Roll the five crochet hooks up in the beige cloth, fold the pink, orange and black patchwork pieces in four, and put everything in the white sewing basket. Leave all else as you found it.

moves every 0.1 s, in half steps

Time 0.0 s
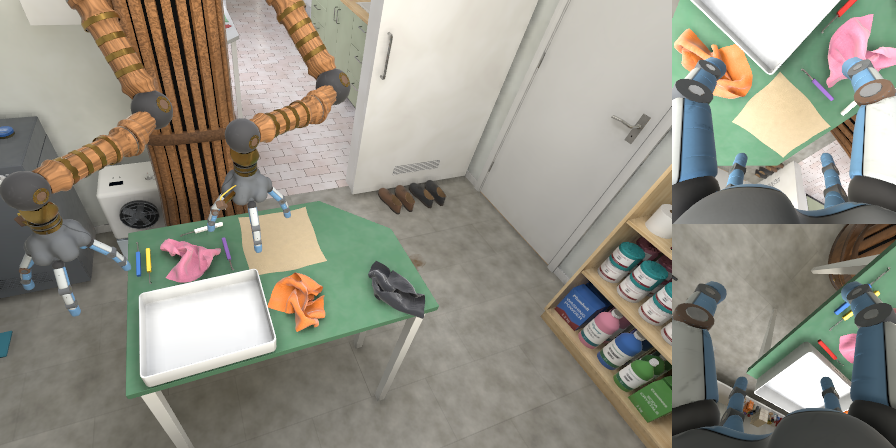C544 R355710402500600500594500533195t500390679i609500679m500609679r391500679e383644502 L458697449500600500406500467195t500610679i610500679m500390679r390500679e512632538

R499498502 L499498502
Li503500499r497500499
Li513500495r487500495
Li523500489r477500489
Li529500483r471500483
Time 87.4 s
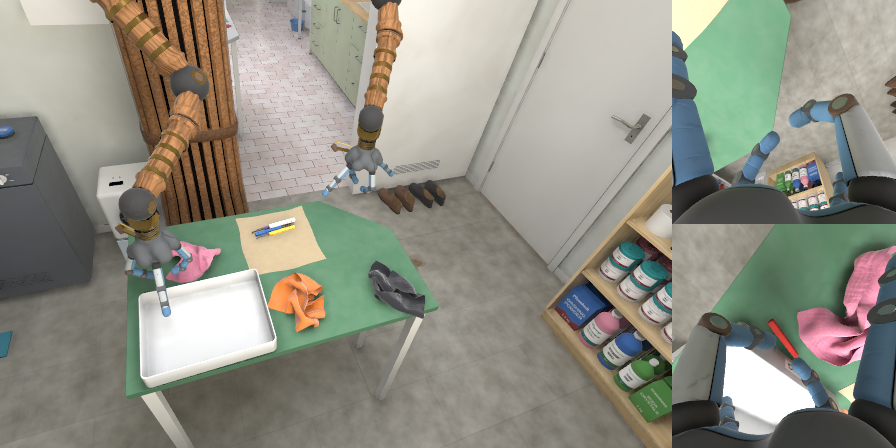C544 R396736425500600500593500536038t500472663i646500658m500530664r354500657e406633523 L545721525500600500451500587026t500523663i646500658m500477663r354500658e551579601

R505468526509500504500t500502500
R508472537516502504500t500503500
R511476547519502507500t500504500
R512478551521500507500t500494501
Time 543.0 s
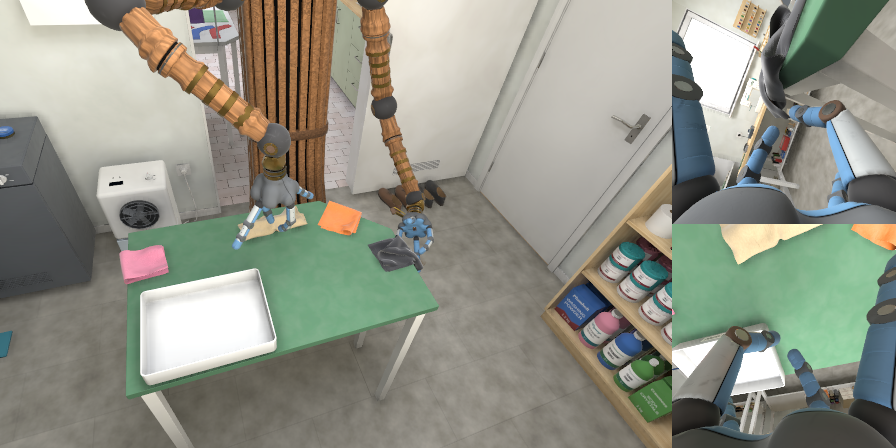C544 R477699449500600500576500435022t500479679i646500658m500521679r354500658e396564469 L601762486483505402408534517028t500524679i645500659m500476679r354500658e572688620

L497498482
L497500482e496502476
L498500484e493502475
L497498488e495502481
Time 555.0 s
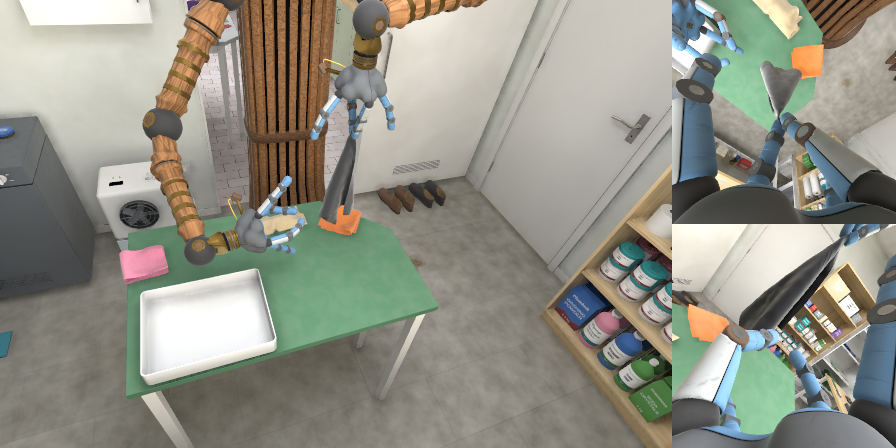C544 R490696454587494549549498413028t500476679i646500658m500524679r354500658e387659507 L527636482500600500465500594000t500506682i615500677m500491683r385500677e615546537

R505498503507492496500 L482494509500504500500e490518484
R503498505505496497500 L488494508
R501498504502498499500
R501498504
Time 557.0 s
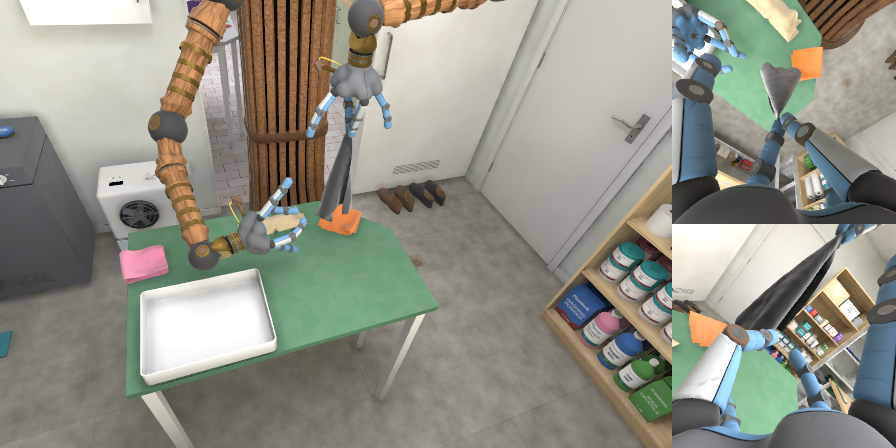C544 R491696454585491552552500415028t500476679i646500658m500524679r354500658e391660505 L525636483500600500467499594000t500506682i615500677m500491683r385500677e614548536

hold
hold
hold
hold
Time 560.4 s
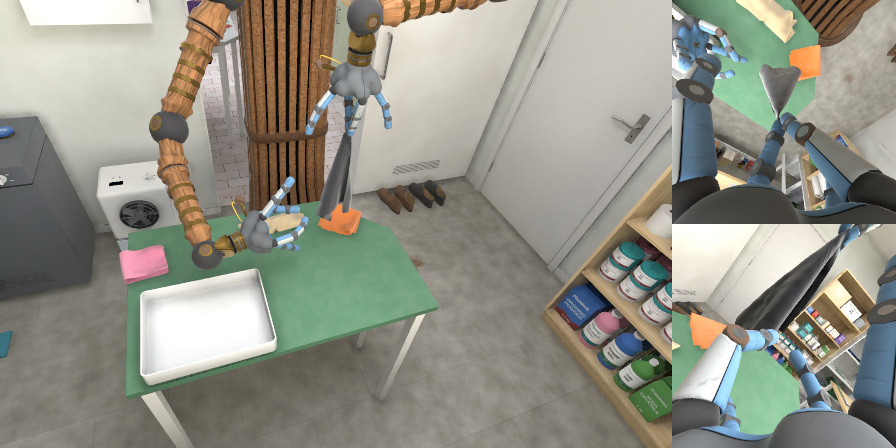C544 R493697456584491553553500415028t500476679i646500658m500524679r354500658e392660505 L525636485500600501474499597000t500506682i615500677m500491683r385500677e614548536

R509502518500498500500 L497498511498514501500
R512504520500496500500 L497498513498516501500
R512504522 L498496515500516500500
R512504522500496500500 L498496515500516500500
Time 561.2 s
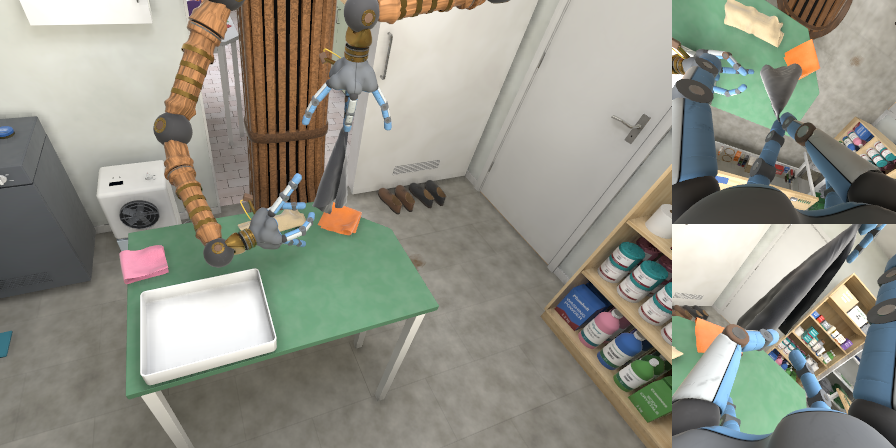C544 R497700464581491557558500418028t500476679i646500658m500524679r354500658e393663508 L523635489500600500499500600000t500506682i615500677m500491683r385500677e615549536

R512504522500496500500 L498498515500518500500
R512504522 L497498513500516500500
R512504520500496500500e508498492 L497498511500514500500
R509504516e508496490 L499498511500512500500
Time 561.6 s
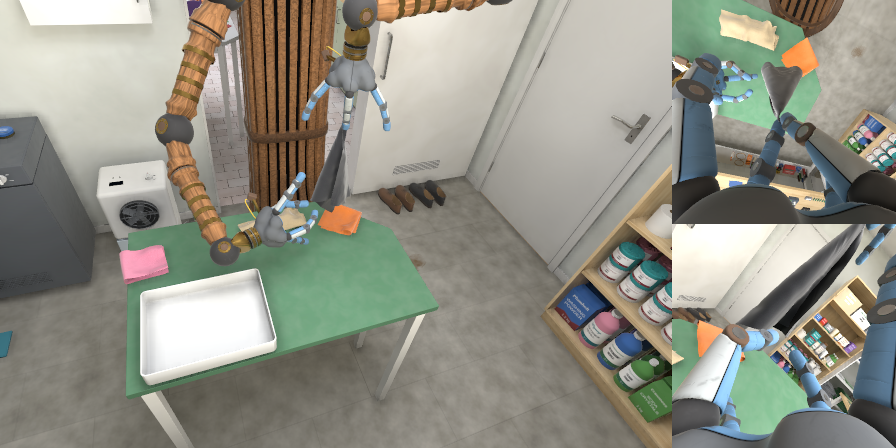C544 R500701468580491559560500420028t500476679i646500658m500524679r354500658e394664508 L522635491500600500511500599000t500506682i615500677m500491683r385500677e615550536

R508502512 L499498511500512500500
R506500513500498500500 L498496509500510500500
R505502511 L498498509500506500500
R505500509 L500498506500504500500
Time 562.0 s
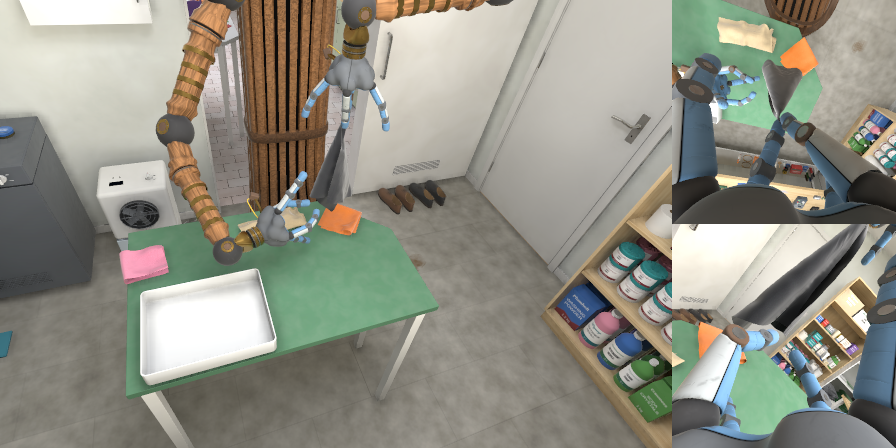C544 R501702470579491560560500420028t500476679i646500658m500524679r354500658e394664508 L522635492500600500517500599000t500506682i615500677m500491683r385500677e615551536

L502498506
R501500504 L501498504500502500500
R501500504
hold
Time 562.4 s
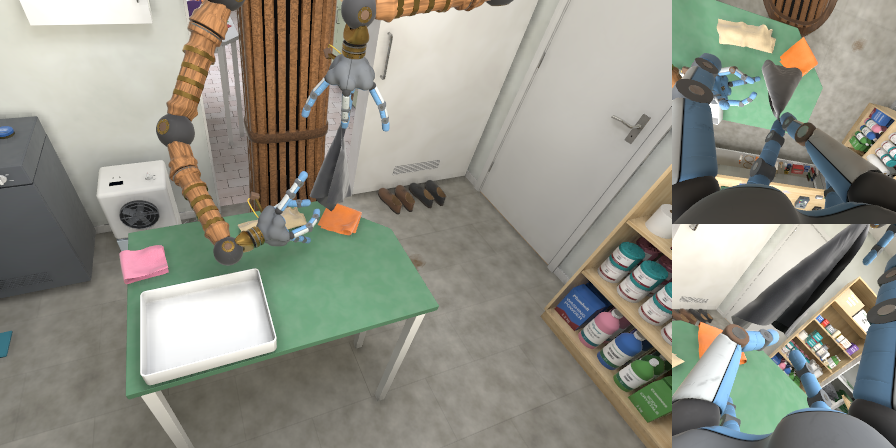C544 R501702470579491560560500420028t500476679i646500658m500524679r354500658e394664509 L522635492500600500518500598000t500506682i615500677m500491683r385500677e615551536

hold
hold
hold
hold
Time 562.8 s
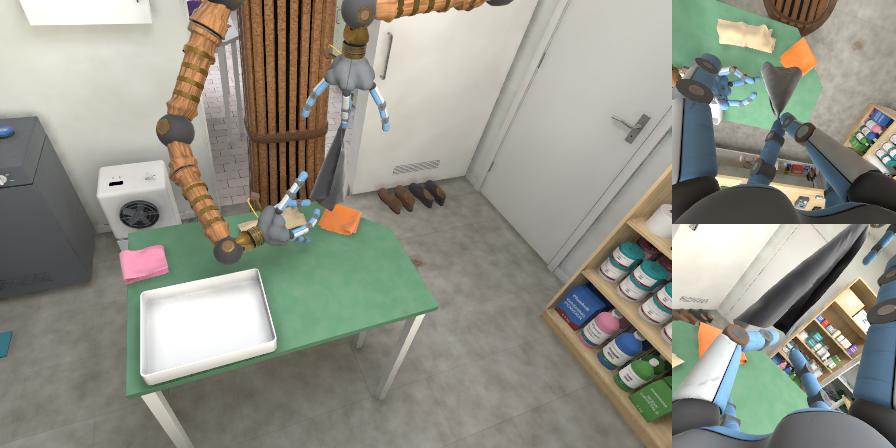C544 R501702470579491560560500420028t500476679i646500658m500524679r354500658e394664509 L522635492500600500518500598000t500506682i615500677m500491683r385500677e615551536

hold
hold
hold
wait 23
R505498503500498500500t500502499m500498499
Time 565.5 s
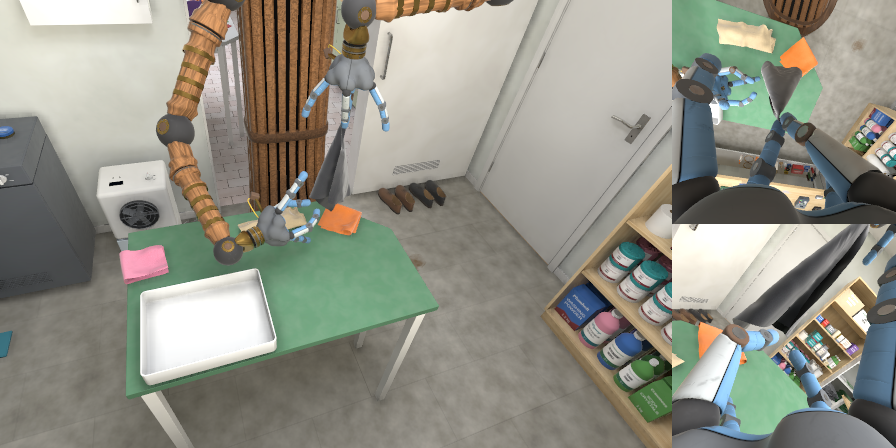C544 R501702470579491560561500420028t500476679i646500658m500524679r354500658e394664509 L522635492500600500518500598000t500506682i615500677m500491683r385500677e615551536

R512496505t500505498i499500501m500492497r501500501
R521496507500496500500t500502500i500500499m500498500r501500500
R529494507500494500500t500504498i499500501m500493497r501500501
R533494508500494500500t500499501i502500498m500502501r499500499
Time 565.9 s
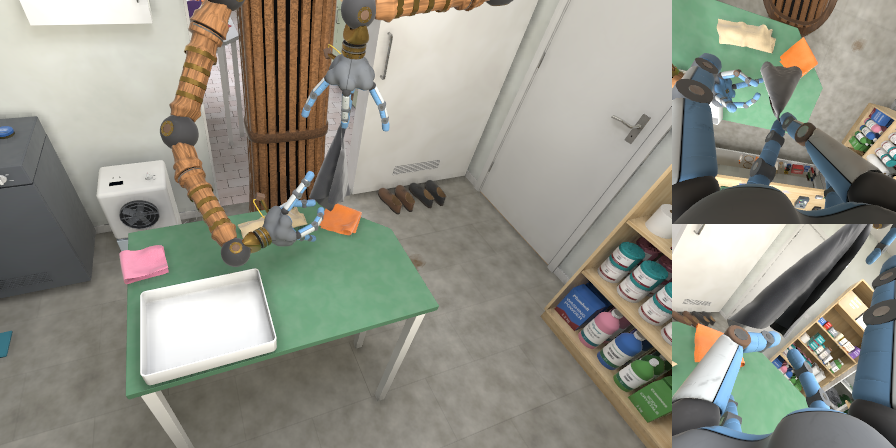C544 R505702471577490563563500422021t500479678i643500660m500520678r357500660e398664506 L522635492500600500518500598000t500506682i615500677m500491683r385500677e615551536

R531494508500496500500i504500496r496500496
R526496512500498500500i503500497r497500497
R523496515i503500497
R519494516r496500497e511498493
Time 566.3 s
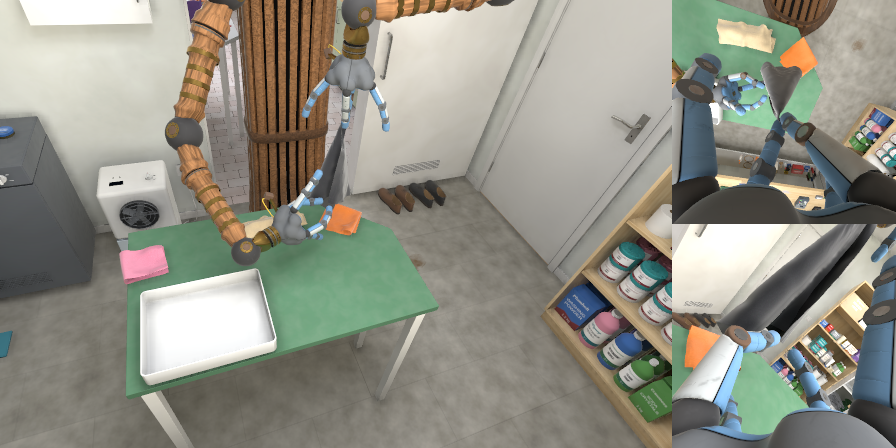C544 R511701473576490564565500424023t500478679i643500660m500521678r357500660e402664505 L522635492500600500518500598000t500506682i615500677m500491683r385500677e615551536

R515494517500500500500e508498492
R514496515r498500498
R514498515
R511496511
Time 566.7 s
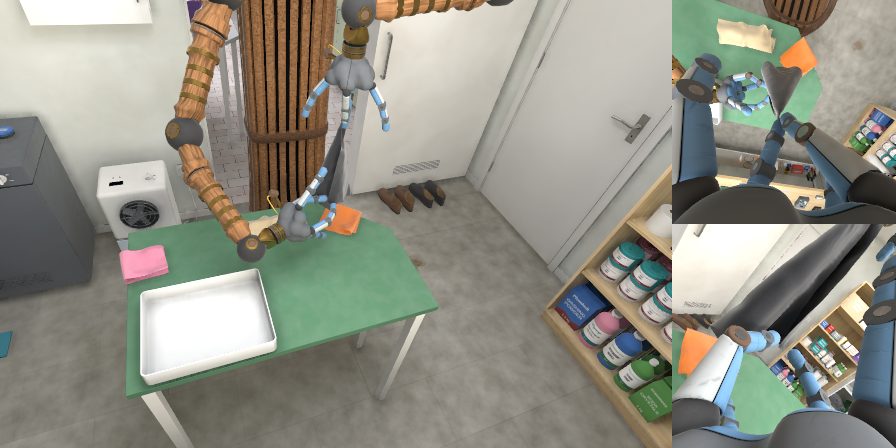C544 R514700476576490565565501424023t500478679i643500660m500521678r354500657e402665506 L522635492500600500518500598000t500506682i615500677m500491683r385500677e615551536

R506496509
hold
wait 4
R499498502
hold
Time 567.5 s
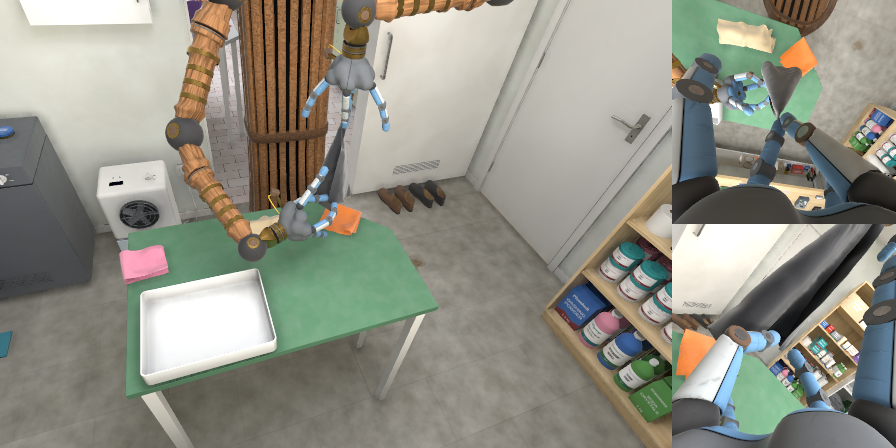C544 R515700476576490564565500424023t500478679i643500660m500521678r354500657e402665506 L522635492500600500518500598000t500506682i615500677m500491683r385500677e615551536

hold
hold
R502496506
R504494507
R504492507
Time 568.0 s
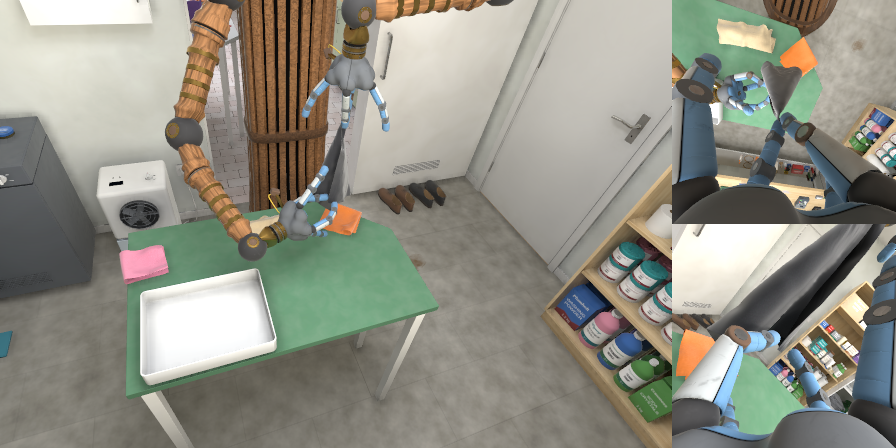C544 R515700477576490564565500424023t500478679i643500660m500521678r354500658e401665507 L522635492500600500518500598000t500506682i615500677m500491683r385500677e615551536

R504492507
hold
hold
hold
Rt500505500i503500498m500496500
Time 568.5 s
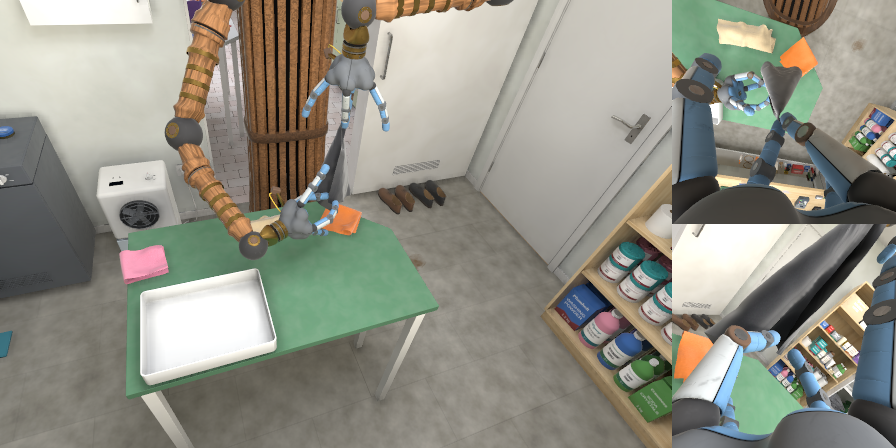C544 R515699477576490564565500424023t500478679i643500660m500521678r354500658e401665507 L522635492500600500518500598000t500506682i615500677m500491683r385500677e615551536

hold
Rt500505500m500495500
Rt500505500m500495500
Rt500505500m500495500
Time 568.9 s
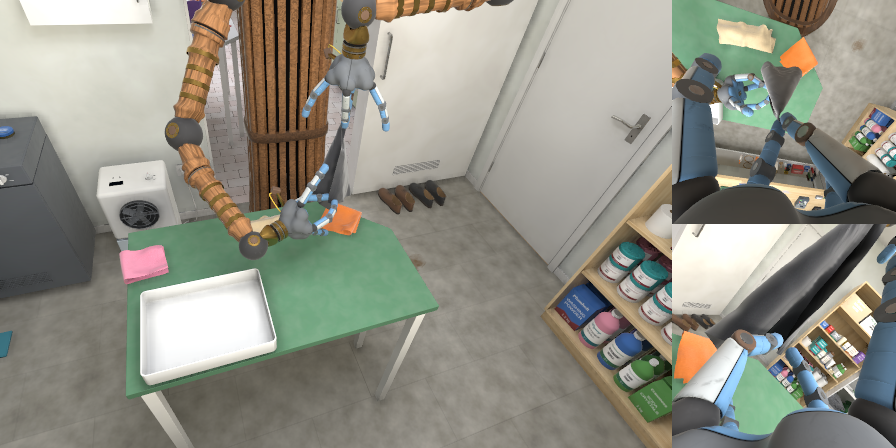C544 R516699477576490564565500424011t500485679i646500658m500516679r354500658e401665507 L522635492500600500518500598000t500506682i615500677m500491683r385500677e615551536

Rt500505500m500495500
Rt500505500m500495500
Rt500505500m500495500
Rt500505500m500494500
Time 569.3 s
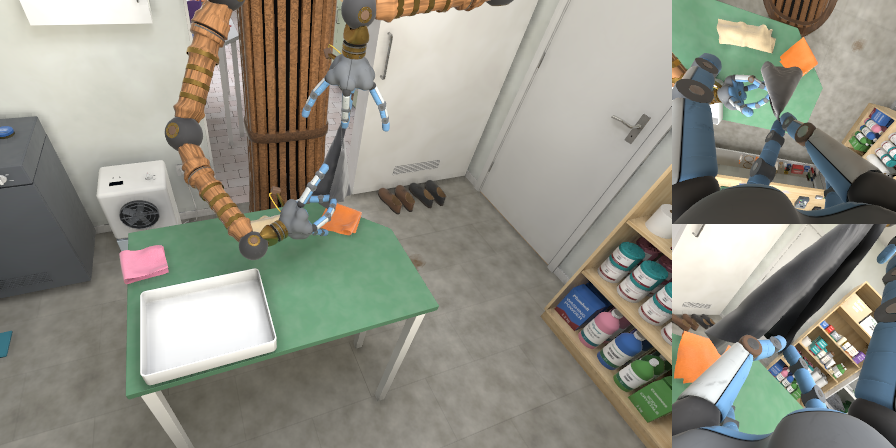C544 R516699477576490564565500424000t500491679i646500657m500511680r354500658e401665507 L522635492500600500518500598000t500506682i615500677m500491683r385500677e615551536

Rt500505500m500494501
Rt500507501m500492501
Rt500507499m500491499
Rt500511494i498500502m500484493r502500502
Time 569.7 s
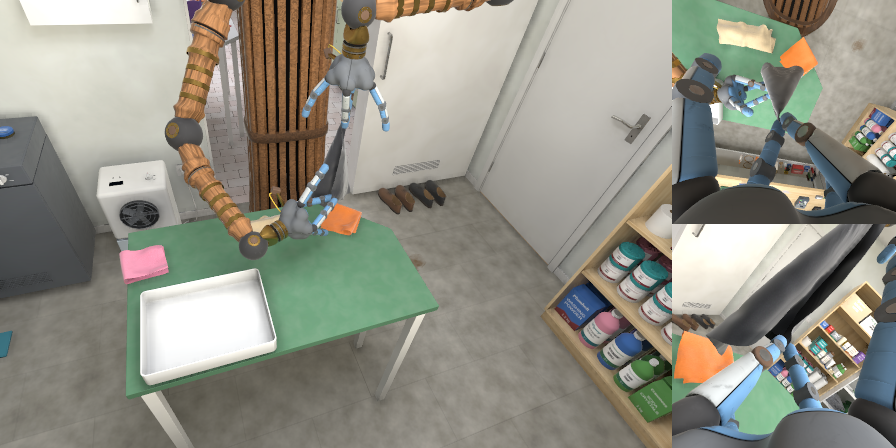C544 R516699477576490564565500424000t500492683i646500657m500510684r354500658e401665507 L522635492500600500518500598000t500506682i615500677m500491683r385500677e615551536

Rt500518490i493500506m500474486r507500506
Rt500523486i492500506m500469481
Ri492500506r508500506
Ri492500506r508500506
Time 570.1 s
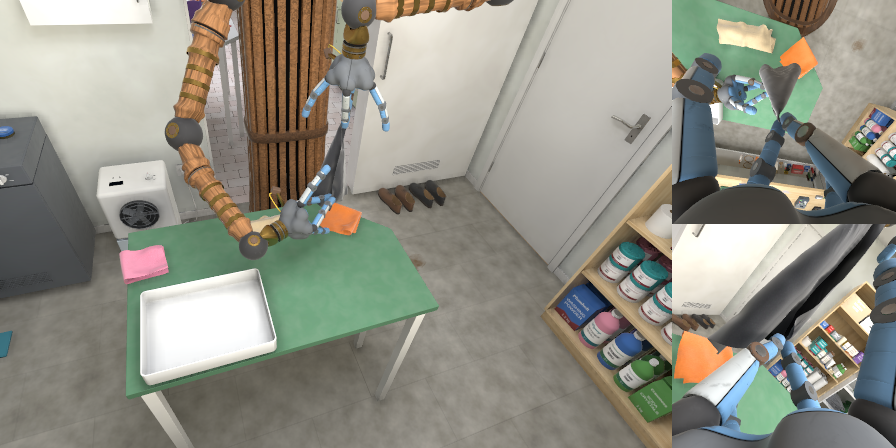C544 R516699477576490565565500424000t500489684i637500664m502504681r362500664e401665507 L522635492500600500518500598000t500506682i615500677m500491683r385500677e615551536

Ri492500505r508500506
Ri492500505r508500505
Ri492500505r508500505
Ri492500505r508500505
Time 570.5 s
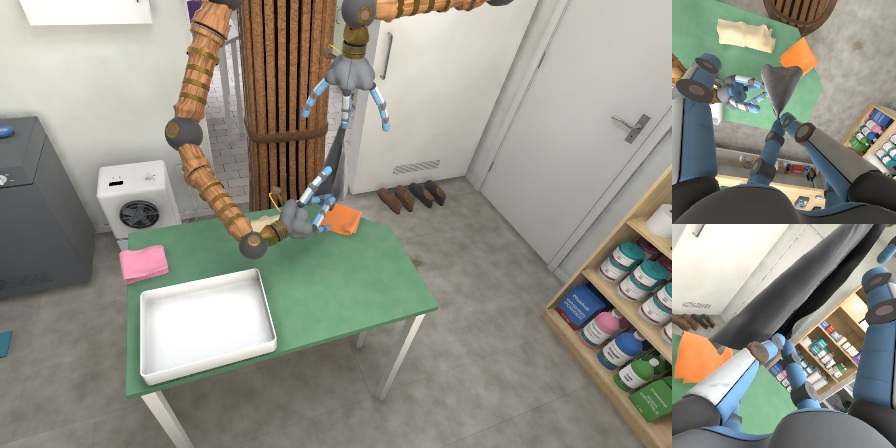C544 R516699477576490565565500424000t500489684i629500670m502504681r371500670e401665507 L522635492500600500518500598000t500506682i615500677m500491683r385500677e615551536

Ri492500505r508500505
Ri492500504r508500505
Ri492500504r506500503
Ri494500503
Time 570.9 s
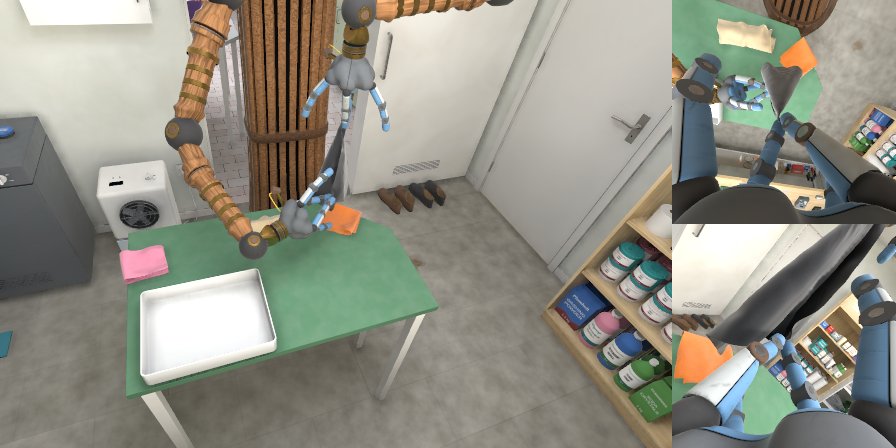C544 R516699477576490564565500424000t500489684i619500675m502504681r380500676e401665507 L522635492500600500518500598000t500506682i615500677m500491683r385500677e615551536

Ri496500502
Rr502500501
Rr502500501
hold
hold
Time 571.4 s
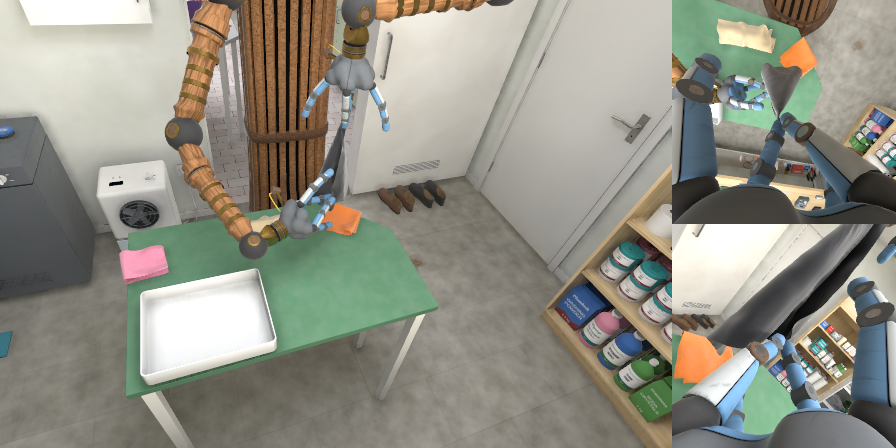C544 R516699477576490565565500424000t500489684i616500677m502504681r383500677e401665507 L522635492500600500518500598000t500506682i615500677m500491683r385500677e615551536

Rr501500500
hold
Rr501500500
R500496500r501500500 L505498503
R503494495499502502500 L511500501
R504488484498504509500 L521500501e513502511
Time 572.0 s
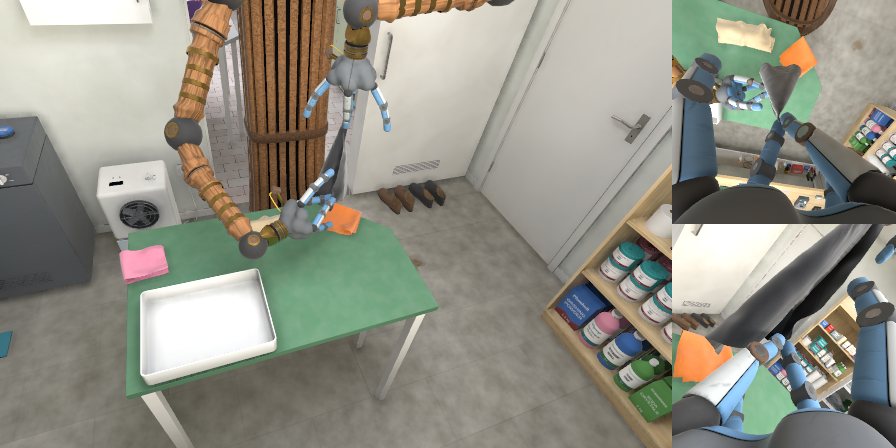C544 R516698476576491564564501423000t500489684i616500677m502504681r385500677e401665507 L523635492500600500518500598000t500506682i615500677m500491683r385500677e616551536

R506484476497504513500 L531502498e517502516
R504480470494506516500 L538502496e522508519
R506476467493508521500 L544504494e527510524
R502476468494510522500 L548504495e528508526
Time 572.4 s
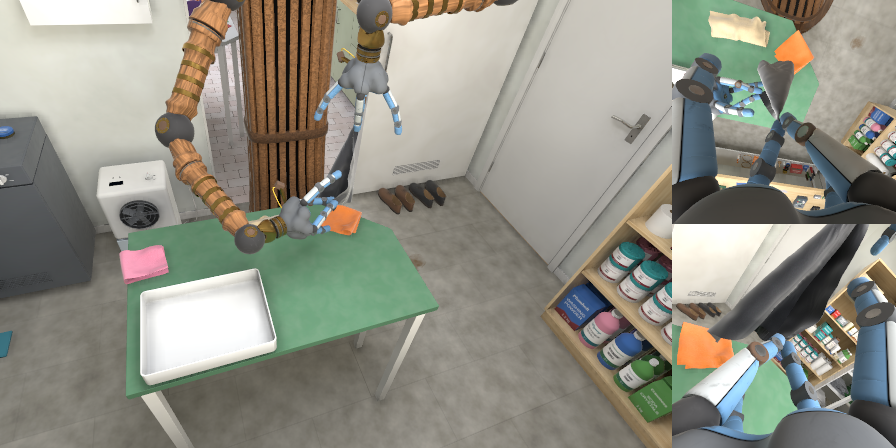C544 R517695468580505560560507420000t500489684i616500677m502504681r385500677e397660502 L532636491500600500518500598000t500506682i615500677m500491683r385500677e621551541

R501476473494512524500 L548506495e528510526
R500476475492512525500 L548508493e525510524
R498476478493512527500 L548510493
R498476484493510527500e466450472 L548512493
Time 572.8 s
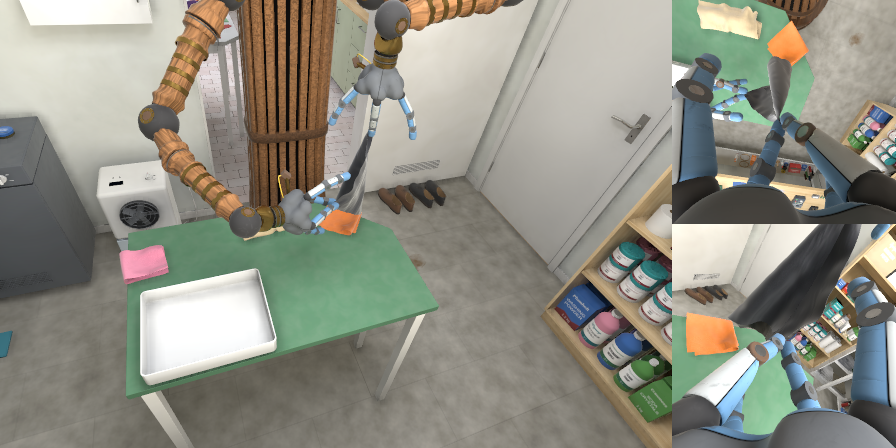C544 R517690463582524553551513415000t500489684i616500677m502504681r385500677e388652498 L543638489500600500518500598000t500506682i615500677m500491683r385500677e627553547

R498474486493512527500e467444470 L548512493
R499476490493512527500e469440469 L546512494
R500476494493512527500e475438467 L545514496
R499482498495508518500e487458476 L531510498
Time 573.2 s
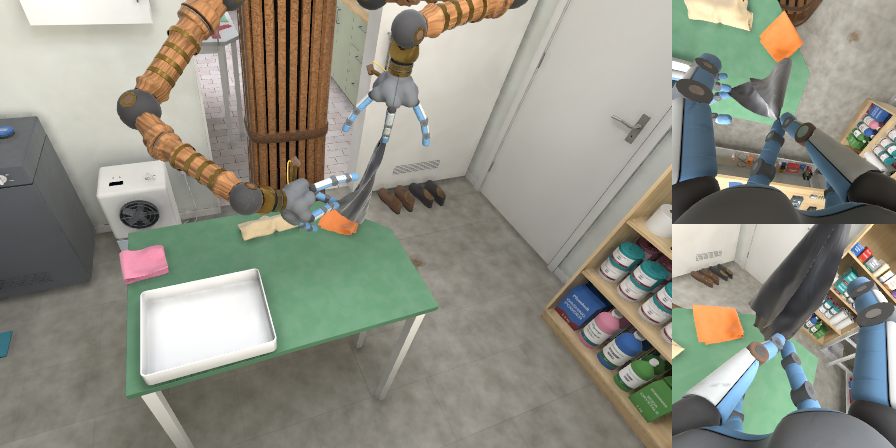C544 R517687460580541545542517411000t500489684i616500677m502504681r385500677e380639492 L551641487500600501518499598000t500506682i615500677m500491683r385500677e631555553

R499490502498502507500e499484490
hold
hold
hold
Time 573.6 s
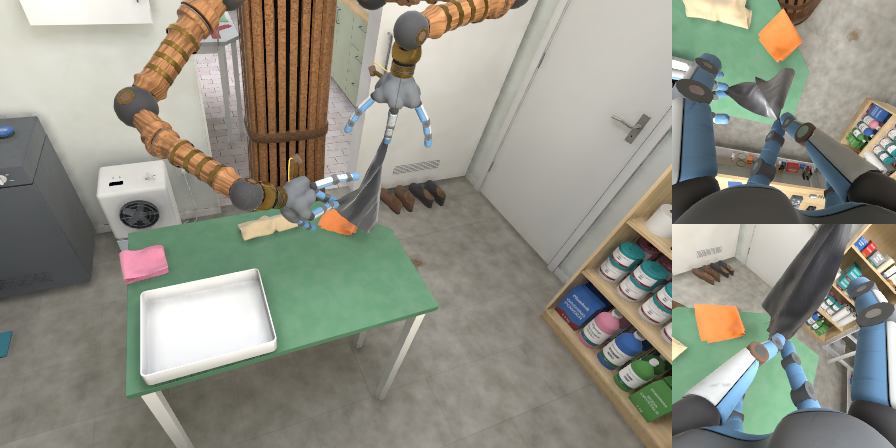C544 R517686460579543544540518410000t500489684i616500677m502504681r385500677e379637491 L553641487500600500518500598000t500506682i615500677m500491683r385500677e632556553

hold
hold
L499498504
hold
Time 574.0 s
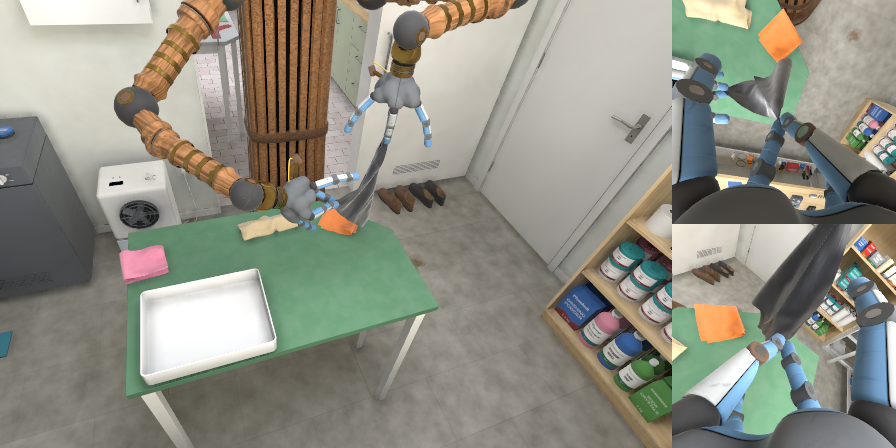C544 R517686460579543544540518410000t500489684i616500677m502504681r385500677e379637491 L553641487500600500518500598000t500506682i615500677m500491683r385500677e632555553

L499498502
hold
hold
hold
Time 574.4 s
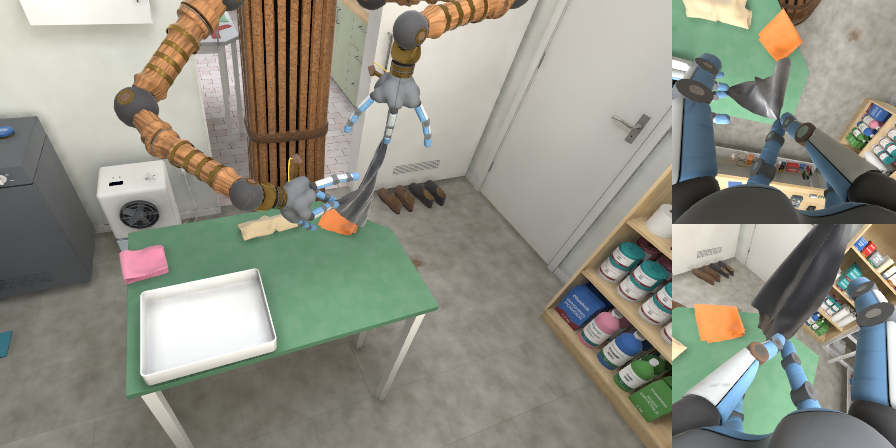C544 R517686460579543544540518410000t500489684i616500677m502504681r385500677e379637491 L553641487500600500518500598000t500506682i615500677m500491683r385500677e632555553

hold
hold
hold
hold
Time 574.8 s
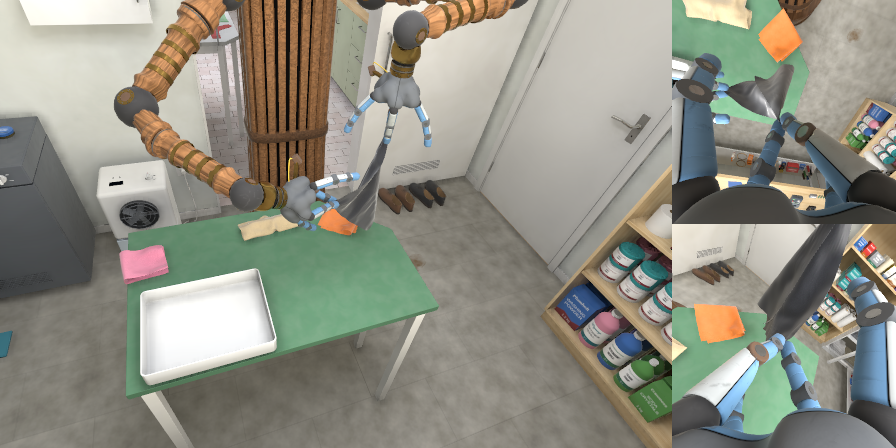C544 R517686460579543544540518410000t500489684i616500677m502504681r385500677e379637491 L553641487500600500518500598000t500506682i615500677m500491683r385500677e632555553

hold
hold
hold
hold
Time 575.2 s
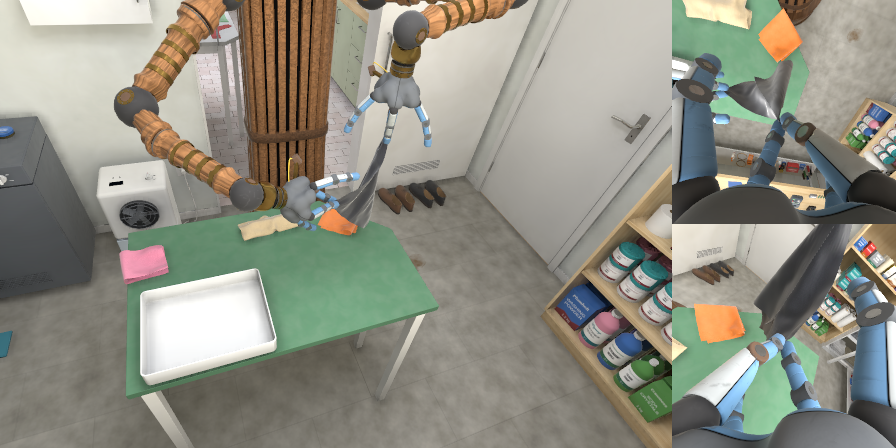C544 R517686460579543544540518410000t500489684i616500677m502504681r385500677e379637491 L553641487500600500518500598000t500506682i615500677m500491683r385500677e632555553

R502490501497506513500 L518506499
R504480501494510524500 L538514496
R508474500491512529500 L546518496
R509476504491512529500 L546518496
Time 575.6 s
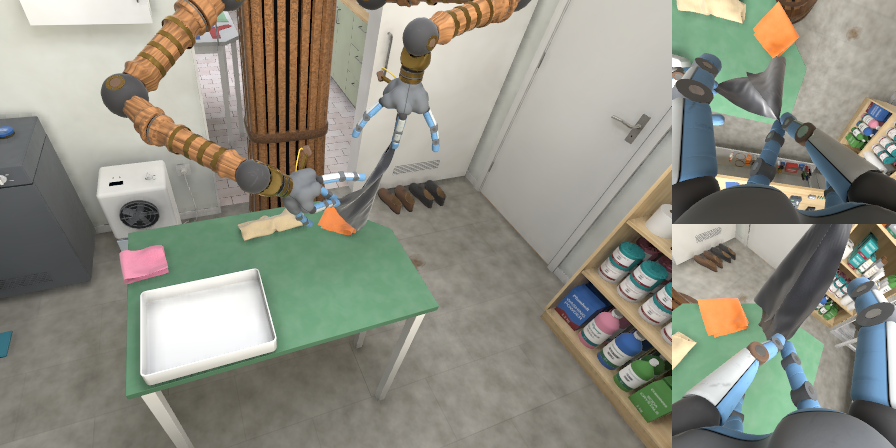C544 R518683459573558536530520407000t500489684i616500677m502504681r385500677e377625486 L560644485500600501518499598000t500506682i615500677m500491683r385500677e634558556

R509474504491512529500e512402451 L545518496
R512476505491510529500m498474484e524398450 L542518495
R514476505491510529500e538396450 L542520495
R516476504493512529500 L540520495
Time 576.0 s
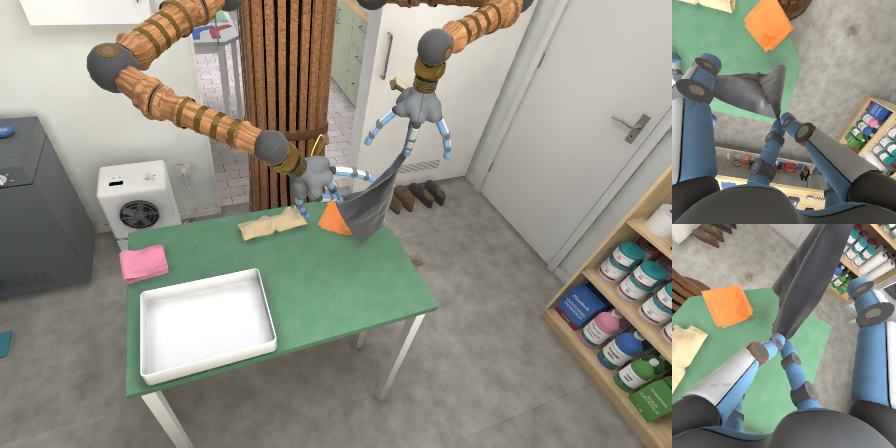C544 R520678459560575526518519404000t500489684i616500677m502504681r385500677e381603476 L570649484500600501518499598000t500506682i615500677m500491683r385500677e638561560

R518478505493512529500 L540520495e509512512
R520478505491512529500 L540520495e506510509
R522480504491510529500 L540522495e506516507
R524478506493510529500 L540524495e509520510
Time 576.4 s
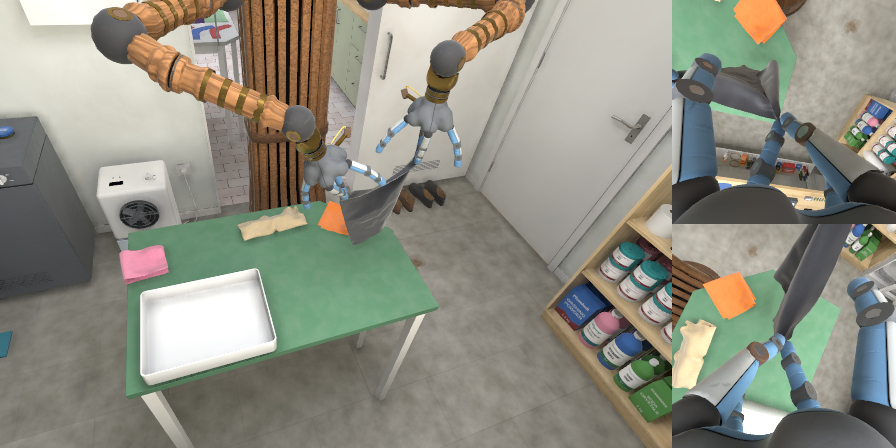C544 R524675459547587518507517402000t500489684i616500677m502503681r385500677e393581468 L578653482500600501518499598000t500506682i615500677m500491683r385500677e640564564

R524480506493512529500 L540524495e509522510
R526480503491512529500 L538522496e506518507
R530480502491512529500 L536522494e506518507
R531482500491512529500 L536524494e506518507
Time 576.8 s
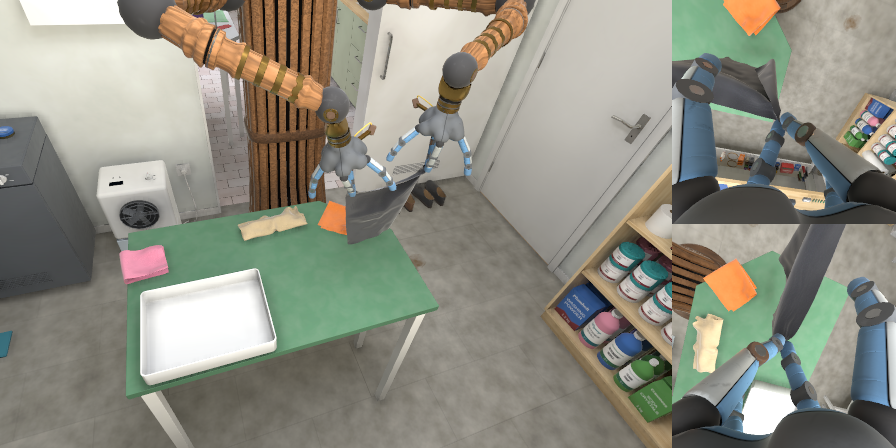C544 R530671459526596509493511401000t500489684i616500677m502503681r385500677e413565465 L587660480500600501518500598000t500506682i615500677m500491683r385500677e642567567

R533482499491510529500 L536526496
R533482499493510529500 L536524494
R531484500492510525500 L532522496
R525488500493508521500 L526518497
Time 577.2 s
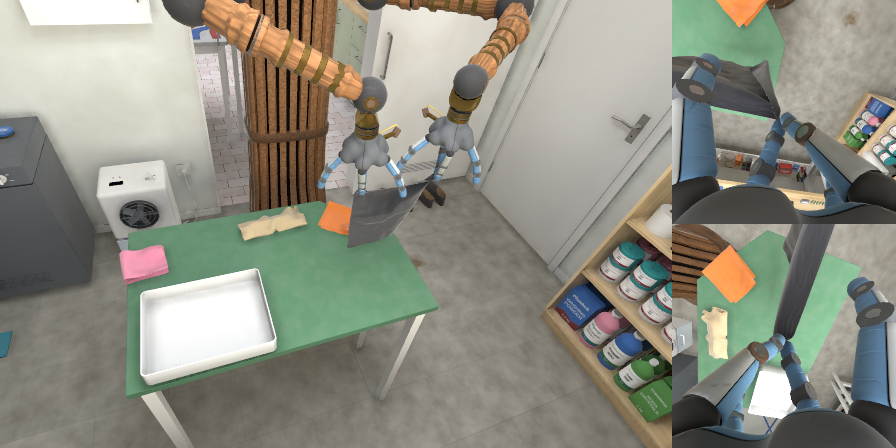C544 R537668458506600502485503401000t500489684i616500677m502503681r385500677e434557465 L596665479500600501518499598000t500506682i615500677m500491683r385500677e643571569

R516490500494506516500 L516512498
R509494502496504509500 L508506498
R501496502497502505500 L500502500
Re515500502
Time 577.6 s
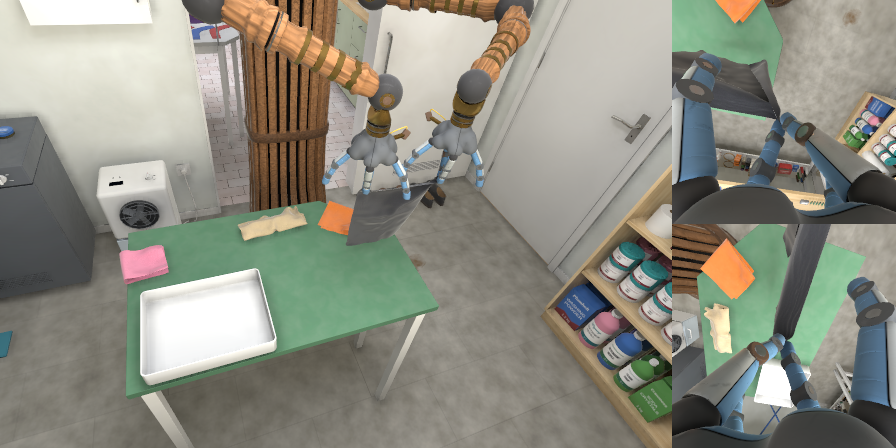C544 R539667458499600500482500402000t500489684i616500677m502503681r385500677e443556467 L598667479500600500518500598000t500506682i615500677m500491683r385500677e644573569

hold
hold
hold
hold
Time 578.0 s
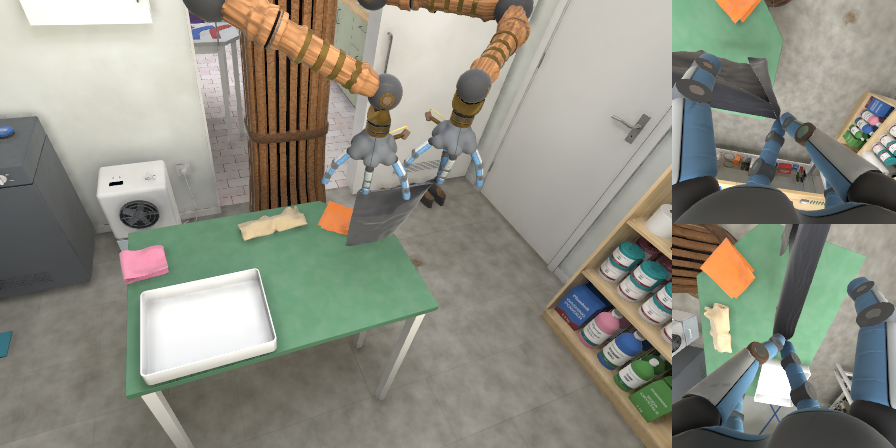C544 R539667458499600500482499402000t500489684i616500677m502503681r385500677e443555467 L598667479500600500518500598000t500506682i615500677m500491683r385500677e644573570

R496500501
L496496501
hold
R496498501
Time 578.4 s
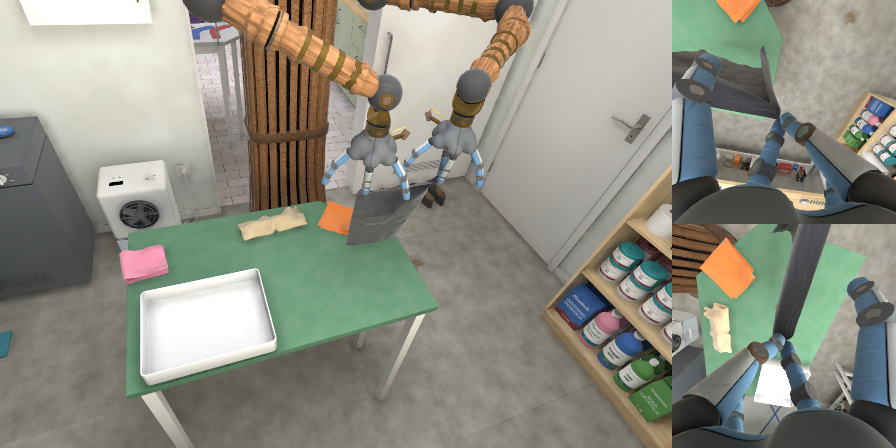C544 R539667458499600500482500402000t500489684i616500677m502503681r385500677e443555467 L598667479500600500518500598000t500506682i615500677m500491683r385500677e644573569

R496498501
hold
hold
hold
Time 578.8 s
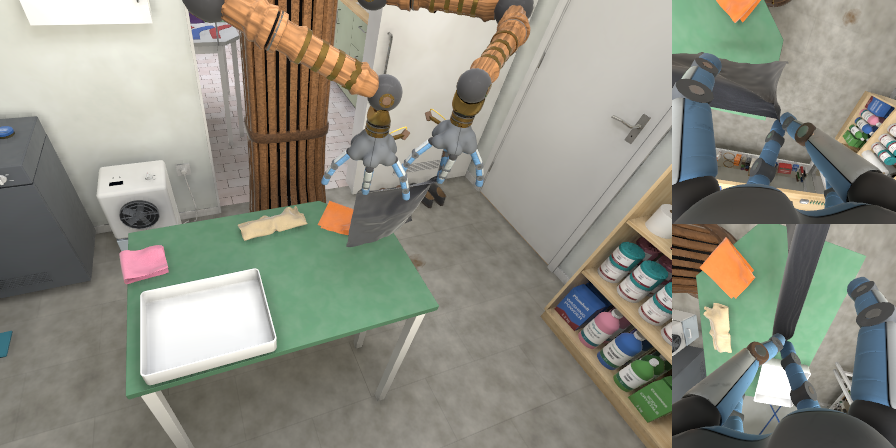C544 R539667458499600500482499402000t500489684i616500677m502503681r385500677e443555467 L598667479500600500518500598000t500506682i615500677m500491683r385500677e644573569

hold
hold
hold
hold
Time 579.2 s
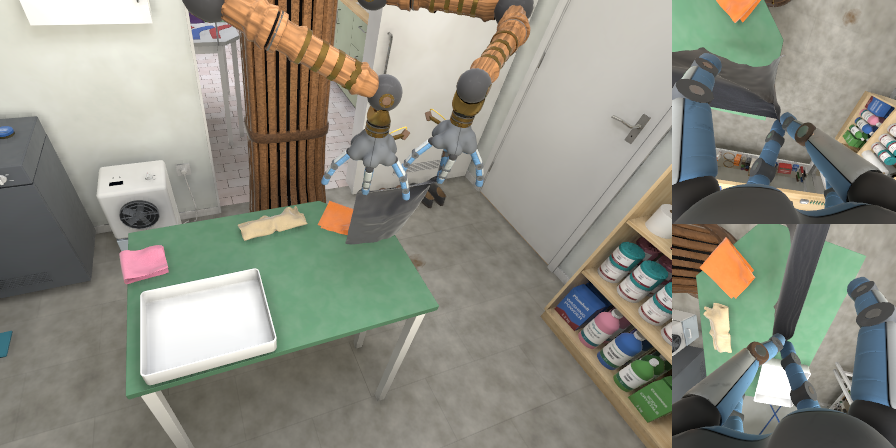C544 R539667458499600500482500402000t500489684i616500677m502503681r385500677e443555467 L598667479500600500518500598000t500506682i615500677m500491683r385500677e644573569

hold
hold
hold
hold
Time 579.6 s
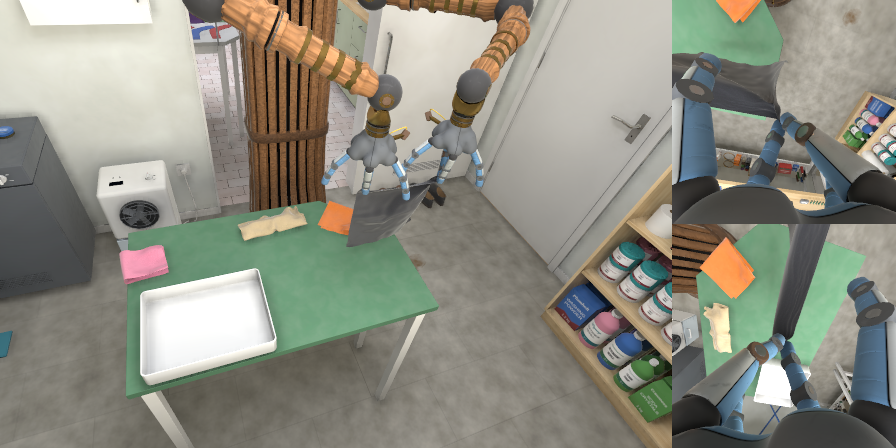C544 R539667458499600500482499402000t500489684i616500677m502503681r385500677e443555467 L598667479500600500518500598000t500506682i615500677m500491683r385500677e644573569

hold
hold
hold
hold
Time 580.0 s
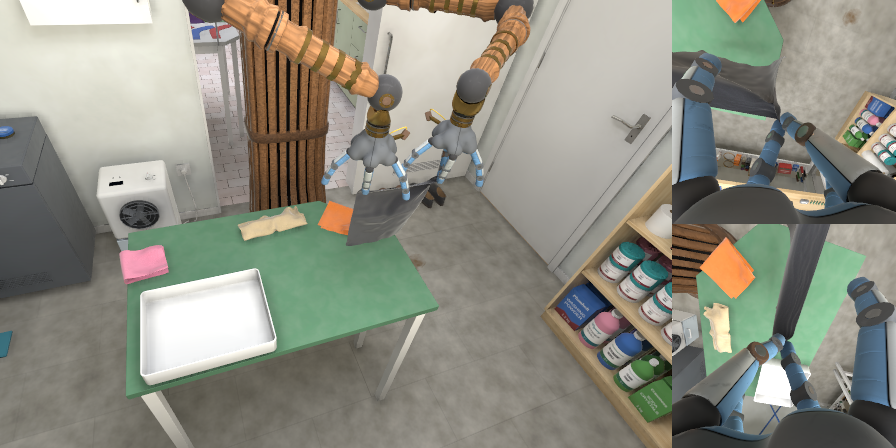C544 R539667458499600500482499402000t500489684i616500677m502503681r385500677e443555467 L598667479500600500518500598000t500506682i615500677m500491683r385500677e644573569

hold
hold
hold
hold
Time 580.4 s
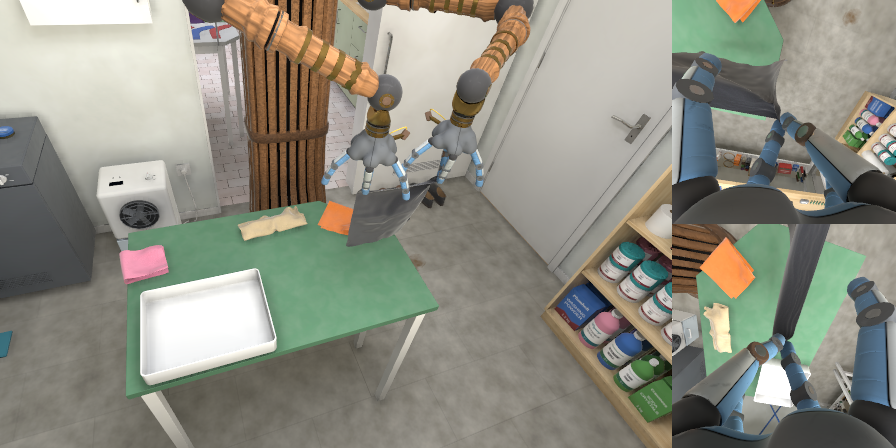C544 R539667458499600500482499402000t500489684i616500677m502503681r385500677e443555467 L598667479500600500518500598000t500506682i615500677m500491683r385500677e644573569

hold
hold
hold
hold
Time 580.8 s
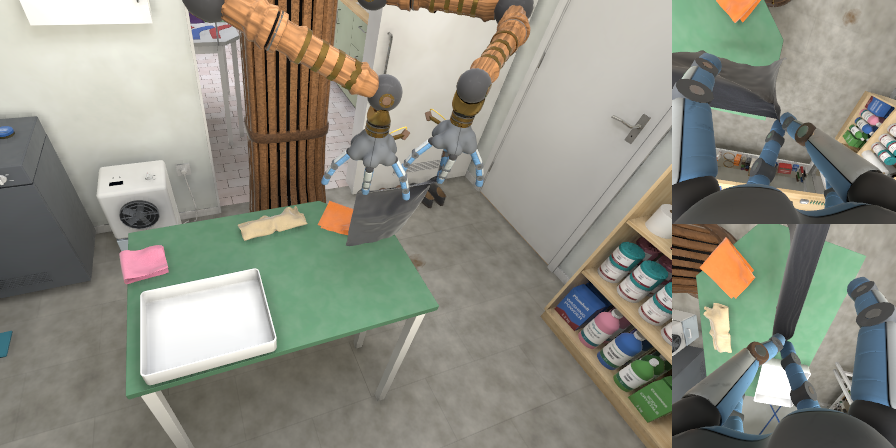C544 R539667458499600500482499402000t500489684i616500677m502503681r385500677e443555467 L598667479500600500518500598000t500506682i615500677m500491683r385500677e644573569

hold
hold
hold
hold
hold
